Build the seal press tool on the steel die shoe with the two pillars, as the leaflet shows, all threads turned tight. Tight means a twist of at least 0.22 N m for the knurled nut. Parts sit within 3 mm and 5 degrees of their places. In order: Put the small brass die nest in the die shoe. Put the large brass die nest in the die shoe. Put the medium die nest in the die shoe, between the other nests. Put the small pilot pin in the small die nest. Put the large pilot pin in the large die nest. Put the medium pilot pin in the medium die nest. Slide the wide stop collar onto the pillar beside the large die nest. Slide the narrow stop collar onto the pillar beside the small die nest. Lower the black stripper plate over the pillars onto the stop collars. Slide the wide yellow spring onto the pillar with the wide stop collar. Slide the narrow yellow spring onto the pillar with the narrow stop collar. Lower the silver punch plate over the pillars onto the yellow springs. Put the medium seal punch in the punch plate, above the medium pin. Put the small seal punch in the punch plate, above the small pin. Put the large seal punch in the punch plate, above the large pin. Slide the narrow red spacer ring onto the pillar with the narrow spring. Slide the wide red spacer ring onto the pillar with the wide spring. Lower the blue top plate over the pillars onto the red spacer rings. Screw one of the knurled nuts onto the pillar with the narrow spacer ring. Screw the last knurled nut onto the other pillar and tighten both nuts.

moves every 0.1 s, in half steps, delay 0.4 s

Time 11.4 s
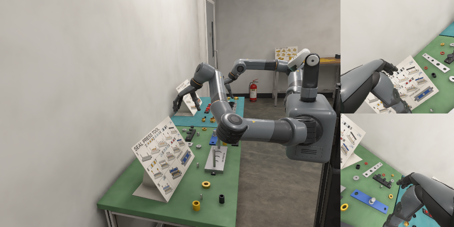C518 R582604618500600499409500541096t517487622i529606624m506607625r482607621e692565605 L514589530500600500591500459096t517513622i529394623m506393625r482393621e547582438

hold
B505500503
B518500510
B533501519
B544501525
L483510501 B548501526
R492502499 B544501523
L505496497 B531501518
R514494496 L513490498 B514500507
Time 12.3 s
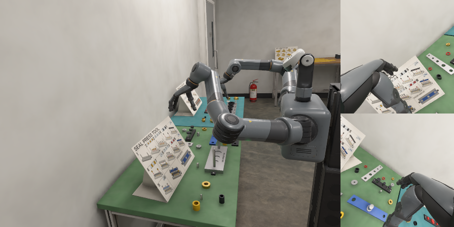C518 R565604619500600500407500537096t517487622i529606624m506607625r482607621e675565611 L502589527500600500593500463096t517513622i529394623m506393625r482393621e538582438

hold
hold
hold
hold
hold
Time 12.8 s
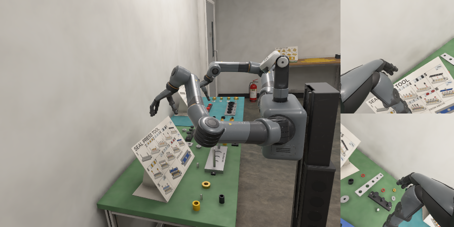C518 R544605619501600499405501532096t517487622i529606623m506607625r482607621e656565618 L486590525501600500595499468096t517513622i529394623m506393625r482393621e528582437

hold
hold
hold
hold
hold
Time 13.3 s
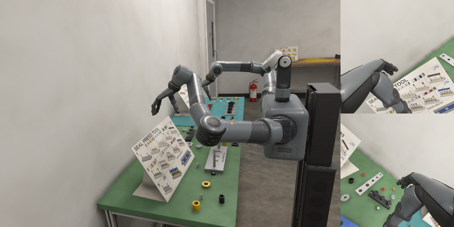C518 R545604620501600499405501532096t517487622i529606623m506607625r482607621e657565617 L486589525501600500595499468096t517513622i529394623m506393625r482393621e528582437

R495500496497500501500
R494498487492502504500
R490496474483504507500
R484492459473506512500
R476488446463510515500
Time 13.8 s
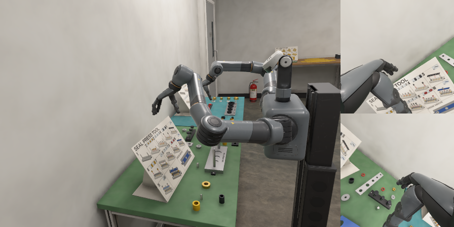C518 R545604619500600499405500532096t517487622i529606623m506607625r482607621e657565617 L487589525500600500595500468096t517513622i529394623m506393625r482393621e529582437

R469480435453514516500
R466470424442516517500
R464458417431518518500
R465446413421520516500
R467434415412522513500
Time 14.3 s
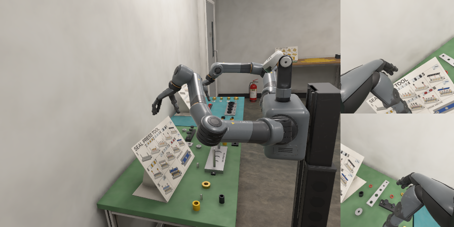C518 R539601606488595471408500540096t517487622i529606623m506607625r482607621e656568620 L487589525500600500595500468096t517513622i529394623m506393625r482393621e529582437

R465420421399526507500
R467410433388526501500
R470404450380524494500e483528513
R470406469375524484500e481526513
R468412488367522476500
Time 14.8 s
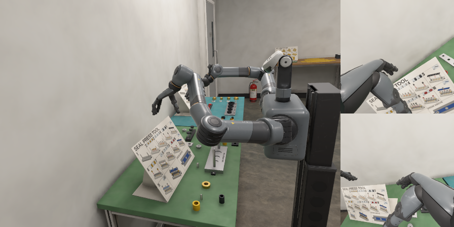C518 R529583582466547419417525549096t517487622i529606623m506607625r482607621e652575623 L487589525500600500595500468096t517513622i529394623m506393625r482393621e529582437

R466424508361520467500
R462440527358516458500
R458462539356512451500
R455486546354512446500
R455508548355514442500
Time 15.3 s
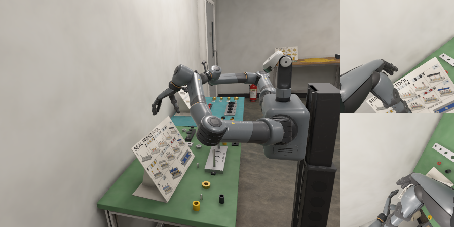C518 R520556575445453431435576501096t517487622i529606623m506607625r482607621e647583627 L487589525500600500595500468096t517513622i529394623m506393625r482393621e529582437

R458528545364514441500
R464542539369516438500e472514503
R474552529379520438500e473512504
R486558518392522437500e475498500
R500556506402524439500e479490500
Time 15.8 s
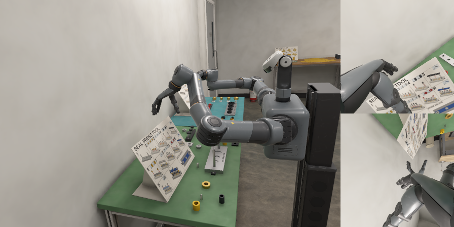C518 R507553591413455517463539416096t517487622i529606623m506607625r482607621e638590629 L487589525500600500595500468096t517513622i529394623m506393625r482393621e529582437

R514554496414524441500
R528550484424524442500
R538548474433522440500
R547542467441520441500
R552536462451520444500
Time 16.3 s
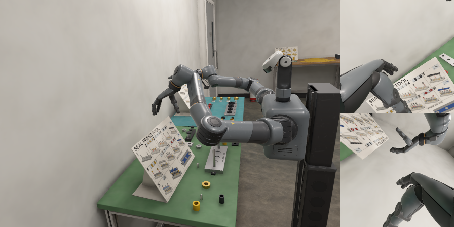C518 R504571595418540541447475419096t517487622i529606623m506607625r482607621e632590630 L487589525500600500595500468096t517513622i529394623m506393625r482393621e528582437

R557532460458518448500
R557524460465514453500
R556518464472512455500
R553514467479510460500e490486497
R547510473485508468500e495486496
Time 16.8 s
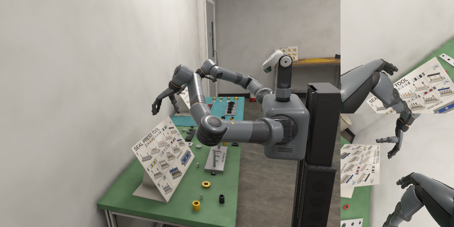C518 R519585586460590518419474447096t517487622i529606623m506607625r482607621e628586629 L487589525500600500595500468096t517513622i529394623m506393625r482393621e529582437

R538506479490506474500e499488497
R530504485492504480500e494496498
R520502490494504485500e494500500
R510502495e496498499
hold
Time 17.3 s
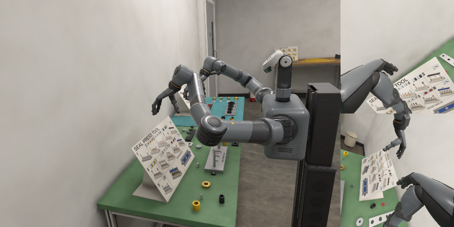C518 R533589577494600503409495458096t517487622i529606623m506607625r482607621e627583628 L487589525500600500595500468096t517513622i529394623m506393625r482393621e529582437

hold
hold
hold
hold
Lr500505501
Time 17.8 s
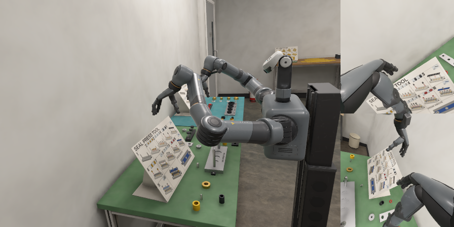C518 R536589575500600500408500460096t517487622i529606623m506607625r482607621e626582628 L487589525500600500595500468096t517513622i529394623m506393625r482393621e529582437

R501500498 Lr502527499
Lr505559478
Lr504558453
Lr502533450
hold
Lr500500490
Lr500500497
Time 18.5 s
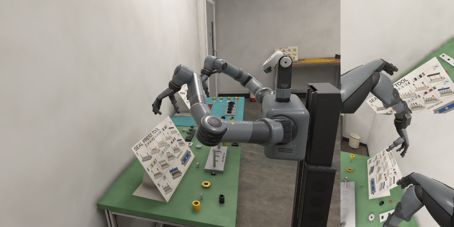C518 R536589575500600500408500460096t517487622i529606623m506607625r482607621e626582628 L487589525500600500595500468096t517513622i529394623m506393625r487452598e529582437

hold
Rr500495501
Rr502473499
Rr505441478
Rr504443453
Rr502467449
hold
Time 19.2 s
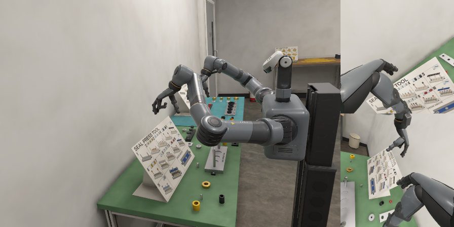C518 R536589575500600500408500460096t517487622i529606623m506607625r482603622e626582628 L487589525500600500595500468096t517513622i529394623m506393625r487460567e529582437

Rr500500490
Rr500500497
R496496505500502500500t500504501i500496501m500496500r500500499
R489488520500506500500t500510502i499491501m500490500
R481488540500512500500t500510501i499488501m500488500
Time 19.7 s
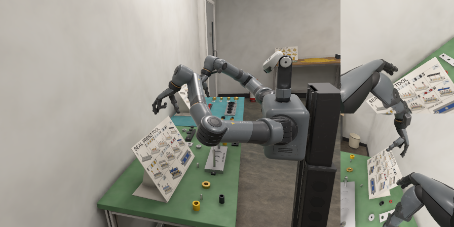C518 R536589575500600500408500460096t517487622i529606623m506607625r487540568e626582628 L487589525500600500595500468096t517513622i529394623m506393625r487460567e529582437

R472498560500516500500t500512500i499488500m500488500
R466510573500518500500t500512500i499489500m500488500
R460520584500522500500t500513500i499489500m500488500
R456528589500524500500t500513500i499489500m500488500
R456534591500526500500t500506500i500496500m500495500
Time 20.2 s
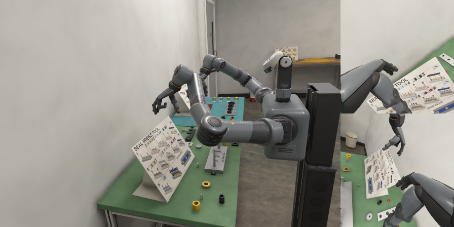C518 R533587581500600500406500466081t517497624i528594625m506596625r487540567e625583628 L487589525500600500595500468096t517513622i529394623m506393625r487460567e529582437

R456540591502526501500t500504500i500496500m500495500
R458544585502524501500t499500500i500499500m500499500
R458550583500524500500t500509499i500494499m500495499r500500498
R458552583499526502500t500502500i500499500m500499500r500501500e489516501
R459556581501526503500t501508499i500495499m500495499r500500499e487518500
